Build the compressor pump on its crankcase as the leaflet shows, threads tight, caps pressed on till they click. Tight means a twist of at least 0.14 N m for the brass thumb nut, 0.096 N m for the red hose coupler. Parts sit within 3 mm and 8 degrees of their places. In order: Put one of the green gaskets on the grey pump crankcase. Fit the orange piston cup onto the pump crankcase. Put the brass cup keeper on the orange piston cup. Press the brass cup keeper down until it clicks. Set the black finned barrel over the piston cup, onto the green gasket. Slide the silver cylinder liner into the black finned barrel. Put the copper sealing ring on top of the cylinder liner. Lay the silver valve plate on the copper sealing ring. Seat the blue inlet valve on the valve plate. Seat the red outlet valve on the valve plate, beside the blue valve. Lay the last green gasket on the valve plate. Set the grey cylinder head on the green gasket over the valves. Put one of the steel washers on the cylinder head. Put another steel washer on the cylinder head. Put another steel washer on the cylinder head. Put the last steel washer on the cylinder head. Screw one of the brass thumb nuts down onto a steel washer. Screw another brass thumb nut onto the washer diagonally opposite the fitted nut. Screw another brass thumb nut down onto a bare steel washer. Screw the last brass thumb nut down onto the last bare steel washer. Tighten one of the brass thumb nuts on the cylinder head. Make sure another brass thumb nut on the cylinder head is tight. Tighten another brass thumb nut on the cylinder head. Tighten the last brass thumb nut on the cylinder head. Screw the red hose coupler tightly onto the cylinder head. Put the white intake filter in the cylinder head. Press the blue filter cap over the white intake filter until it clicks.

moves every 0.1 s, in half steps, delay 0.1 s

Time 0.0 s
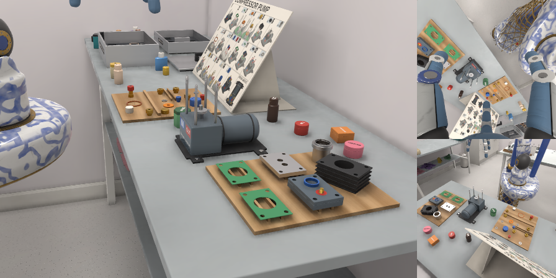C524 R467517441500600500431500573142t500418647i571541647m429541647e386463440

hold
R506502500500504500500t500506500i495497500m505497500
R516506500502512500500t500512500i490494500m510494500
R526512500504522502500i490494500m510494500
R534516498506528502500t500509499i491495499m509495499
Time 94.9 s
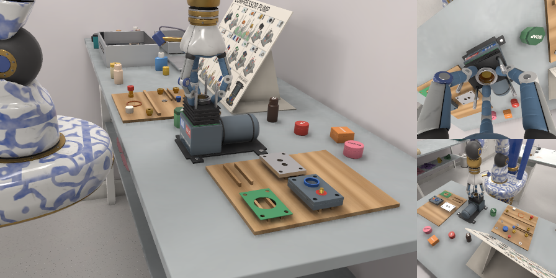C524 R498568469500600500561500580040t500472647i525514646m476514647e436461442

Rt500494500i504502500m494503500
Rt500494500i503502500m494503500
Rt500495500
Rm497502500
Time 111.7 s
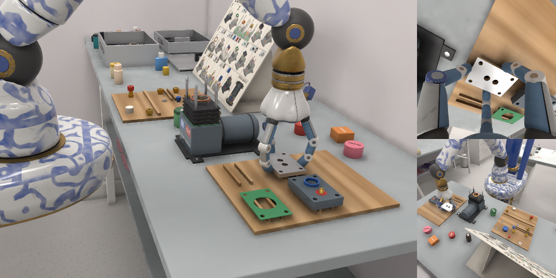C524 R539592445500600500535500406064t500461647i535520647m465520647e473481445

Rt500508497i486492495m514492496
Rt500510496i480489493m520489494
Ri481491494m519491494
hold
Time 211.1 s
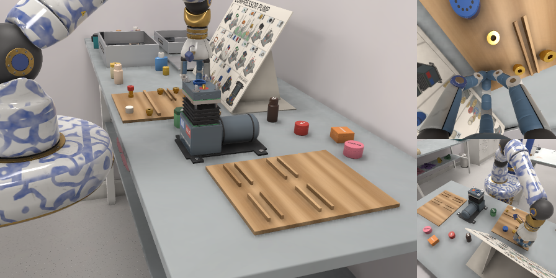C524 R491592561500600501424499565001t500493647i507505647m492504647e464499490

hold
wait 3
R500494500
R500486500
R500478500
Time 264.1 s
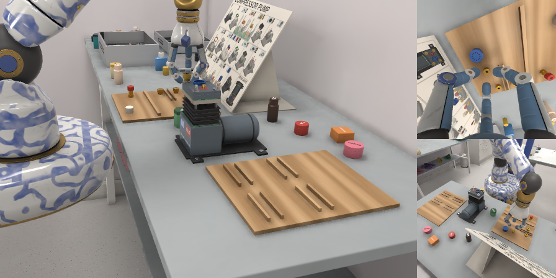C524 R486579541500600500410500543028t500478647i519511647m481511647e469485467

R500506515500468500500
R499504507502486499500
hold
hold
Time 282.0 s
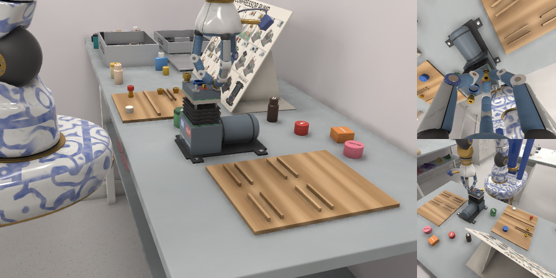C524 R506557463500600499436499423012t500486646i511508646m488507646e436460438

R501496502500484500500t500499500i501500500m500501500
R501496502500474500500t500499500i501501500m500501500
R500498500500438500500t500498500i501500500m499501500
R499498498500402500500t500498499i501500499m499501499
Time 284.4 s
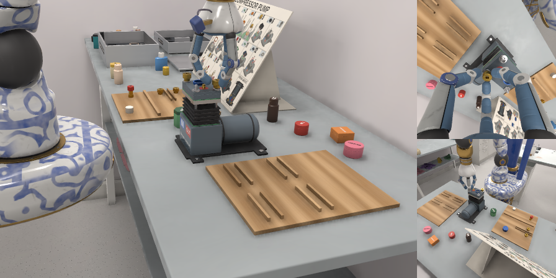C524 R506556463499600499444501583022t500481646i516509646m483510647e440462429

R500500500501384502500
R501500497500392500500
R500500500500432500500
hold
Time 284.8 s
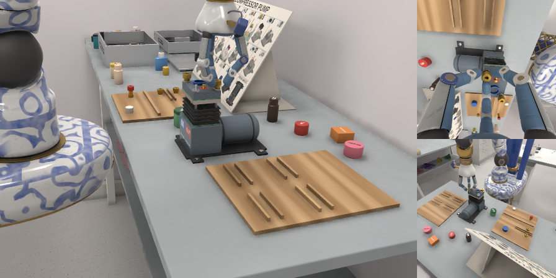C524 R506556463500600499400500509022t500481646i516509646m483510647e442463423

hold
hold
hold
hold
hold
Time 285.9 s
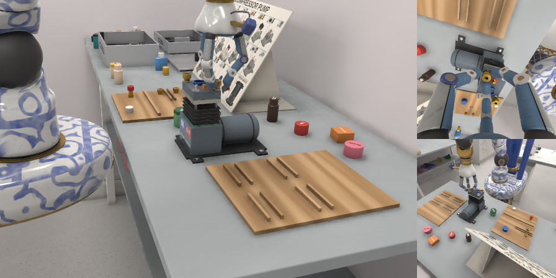C524 R506557463500600499401500490022t500481646i516509646m483510647e442464422

R500500500500508500500
R500498500500518500500i496498500m505498500
R500498500500530500500t500505500i496497500m505497500
R500500500499560498500t500503499i497498498m504497498
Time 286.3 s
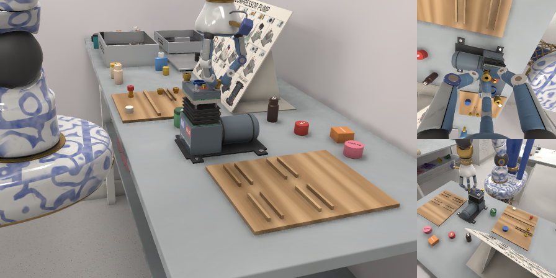C524 R506556463500600499400500500016t500485647i514508647m486509647e442463423

R500500500499592498500t500507497i491495495m510493494
R500500500500606500500t500511493i485492490m515489489
R500500500500608500500t500513493i484492490m516489489
R500498500499608498500m515489490
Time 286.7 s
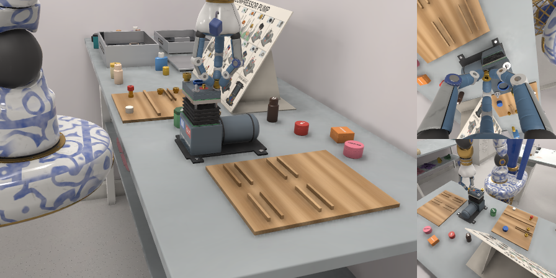C524 R506557463500600499417500556013t500486647i513507646m488508647e440462428

R500498500501606497500t500512494
R499498498502606499500i485492491m514489491
R499498498500608500500
R500498500500608500500
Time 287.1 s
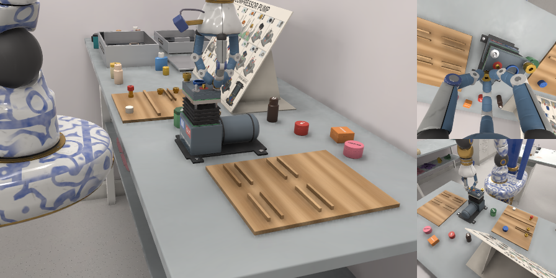C524 R506557463500600499495501600012t500486646i512507646m489508646e438461432

R500498500501608497500
R500498500501608497500
R500498500500608500500
R500498500500608500500
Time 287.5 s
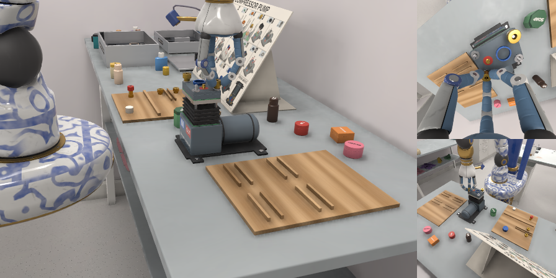C524 R506557463500600499570501571012t500486646i512507646m489508646e437461434

R500498500502608499500
R500498500502608499500
R500498500500608500500e499500498
R500498500499608498500
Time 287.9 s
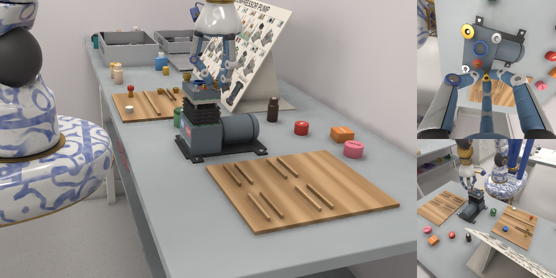C524 R506557463499600499600501496012t500486646i512507646m488508646e437461436

R500498500501608497500i486492492m513488491
R500498500501608497500
R500498500500608500500
R500496500500608500500
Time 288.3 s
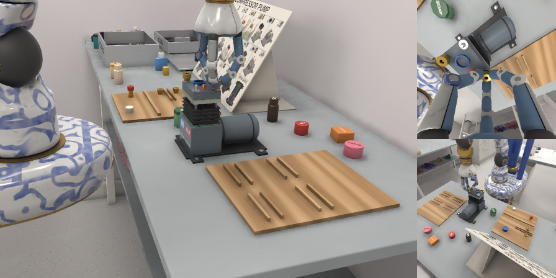C524 R506557463500600499564499423012t500486646i512507646m488507646e437461436

R500498500501608497500
R500498500501608497500
R500496500502608499500
R500498500500608500500
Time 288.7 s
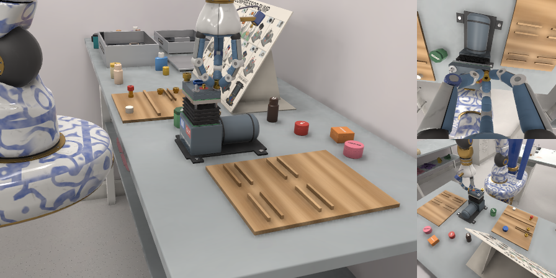C524 R506557463500600499487499401012t500486646i511507646m488507646e436461437

R500498500499600498500
R500498500499562498500
hold
hold
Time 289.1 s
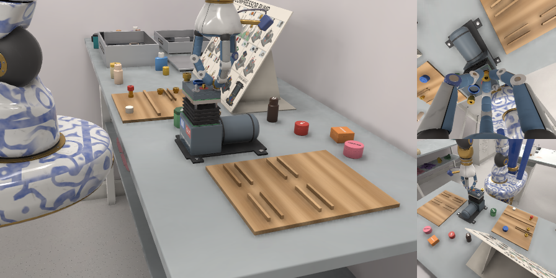C524 R506557463500600499434499425012t500486646i511507646m488507646e436461438

hold
R500498500500494500500t500506497i493495497m508494496
R500498500500488500500t500501500i499500500m501500500
R500498500500482500500t500499500i501500500m499500500
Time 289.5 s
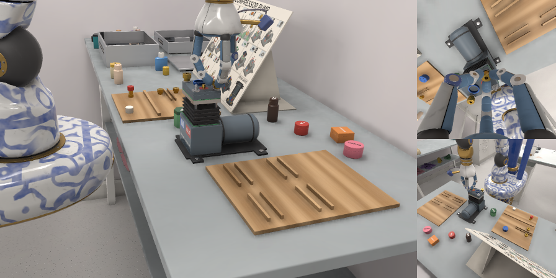C524 R506557463500600499436499423013t500486646i512508646m488507647e436461438

R500498500500472500500t500498500i501501500m499501500
R500498500501442502500t500498499i502500499m498501499
R500500500499410503500t500497499i502501499
R500500500498396501500t500498500i502500499
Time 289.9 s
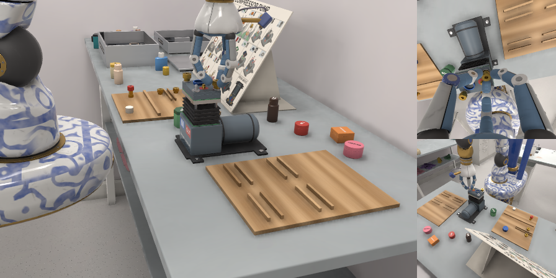C524 R506557463500600499467499406017t500483646i514509646m486508647e436461438

R500500500500392500500m498501500e502500490
R500500500500392500500
R500500500501392502500i501500501
R500498500499392503500
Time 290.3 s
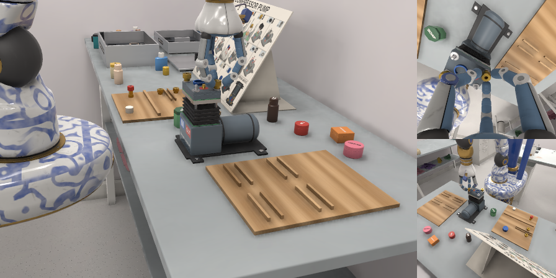C524 R506557463500600499547499412021t500481646i515509646m484509646e437461437

R500498500498392501500t500499500i501501501
R500500500500392500500
R500500500501392502500i501500500
R500500500499392503500
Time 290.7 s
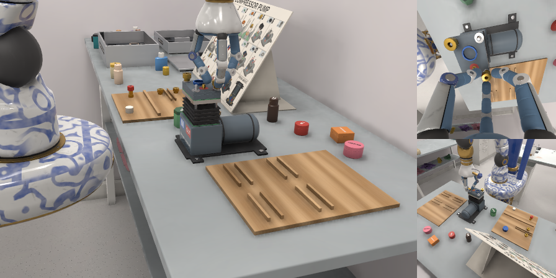C524 R506557463500600499597500476022t500481646i516510647m484509646e437461436

R500500500498392501500e504502489
R500500500500392500500
R499500498501392502500
R500500500499392503500
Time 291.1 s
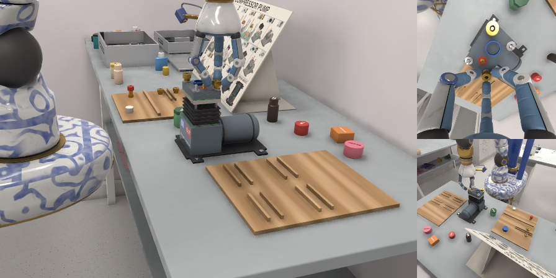C524 R506557463500600499583500555023t500481646i517509647m483509646e437461434

R500500500498392501500
R500500500500392500500
R500500500501392502500
R500500500499392503500e508502483
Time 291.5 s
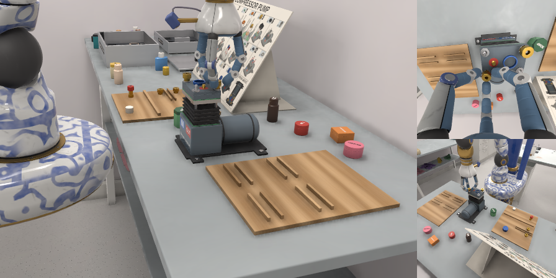C524 R506557463500600499525501597023t500481646i517509647m483509646e438461433

R500500500498392501500
R500500500500394500500
R500498500500394500500
R500500500501392502500e508504479
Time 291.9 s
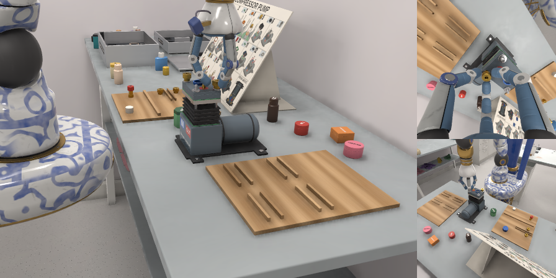C524 R506557463500600499446501584023t500481646i517509647m483509646e439462430

R499500498499392503500
R499500498498392501500
R500500500500400500500e511508471
R500500500500438500500
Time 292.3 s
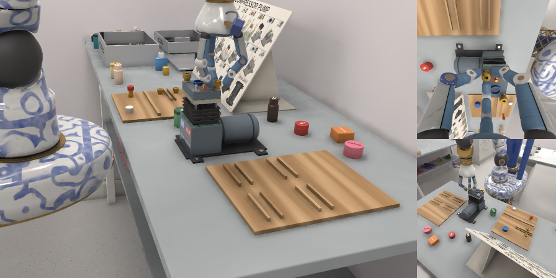C524 R506557463500600499400500507023t500481646i517509647m483509646e441463425

hold
R501500502500498500500
hold
Rt500502500i497499500m502499500
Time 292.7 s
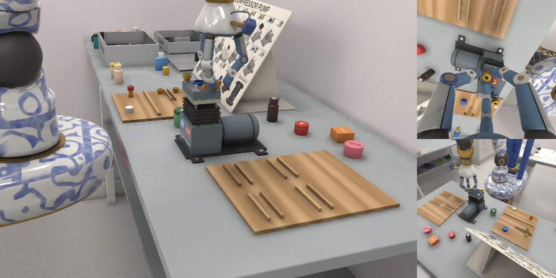C524 R506557463500600499401500489023t500481646i517509647m483509646e443464422

R497498499500504500500t500505500i496498500m504498500
R497498499500510500500i496498500
R500500500500518500500t500505500i495497500m504498500
R502500499500530500500t500499500i495497500m502499500
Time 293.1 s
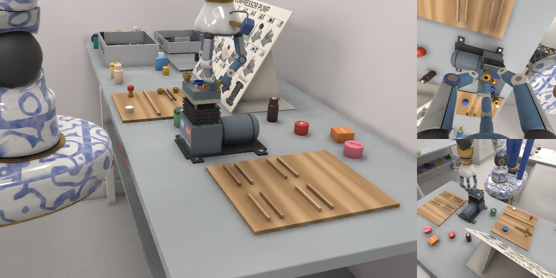C524 R506557463500600499400500494016t500484647i514508647m486508647e442463423

R500500500502560499500t500502499i497498499m503498499
R500500500502590499500t500507497i492495495m509493495
R500500500500604500500t500513494i486493491m515490491
R500500500500608500500t500514493i484493489m516489489
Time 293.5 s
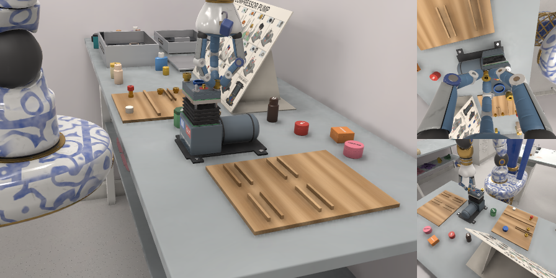C524 R506557463500600499407500537014t500485647i513506647m487509647e440462426

R500500500499608498500m515489490
R500498500499608498500t500512494i484495491m514488490
R501498502500608500500
R500498500502608499500i483496491m513487490
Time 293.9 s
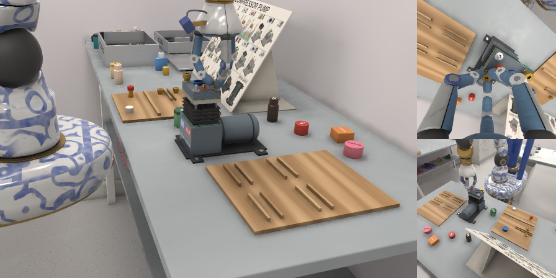C524 R506557463500600499474501597012t500486646i512504646m489509646e439461431

R502498499501608497500
R502498499499608498500
R502498499500608500500
R502498499502608499500i482497491m513486490
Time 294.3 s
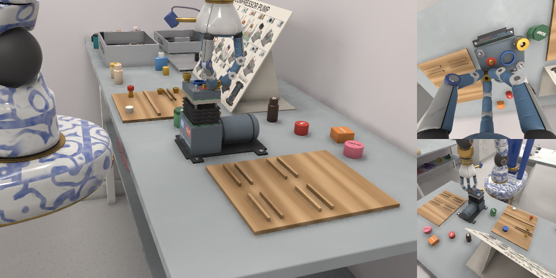C524 R506557463500600499554501584012t500486646i512505646m489509646e438461433

R502498499502608499500
R502498499500608500500
R502498499499608498500
R501498497499608498500
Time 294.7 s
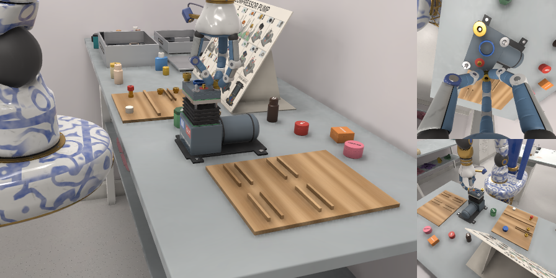C524 R506557463499600499596501527012t500486646i512506646m488507646e438461435

R499498498502606499500
R501498497502606499500
R499498498499608498500
R499498498499608498500i485494492m516491491e499500498
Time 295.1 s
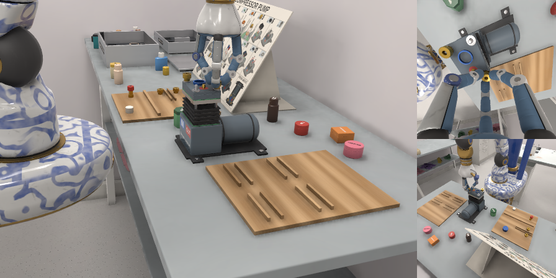C524 R506557463500600499579500439012t500486646i510508646m486505646e437461437

R499498498502608499500
R499498498502608499500
R499498498499608498500i486492492m517492491
R499498498499608498500
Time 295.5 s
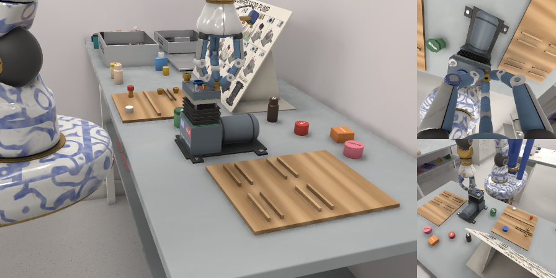C524 R506557463500600499509499400012t500486646i510508646m486505646e437461437

R499498498500608500500
R500498500502600499500
R500498500500562500500
Ri485492491m517492490
